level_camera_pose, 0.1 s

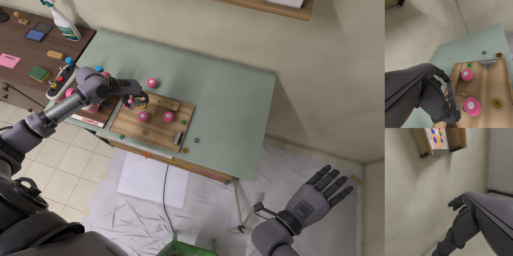R 368 570 44, 82 44 37, 18 -80 57, 96, tips 15 -12 123, 26 105 124, 5 106 125, -16 106 122, -40 102 103. L -236 723 400, 1 100 -3, -92 0 -40, 40, tips 14 -9 124, 24 -82 125, 5 -45 63, -12 -42 56, -28 -40 51. Base. Head 33 69. Camera 869, 0 93 36, 100 0 0
R592642261582544537518420557096t500500500i500500500m500500500r500500500l500500500 L441681350501600497408500460040t500500500i500500500m500500500r500500500l500500500 B500500500 E500500

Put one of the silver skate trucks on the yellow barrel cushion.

L433674357501600496402500482024t504475497i498525496 E499500
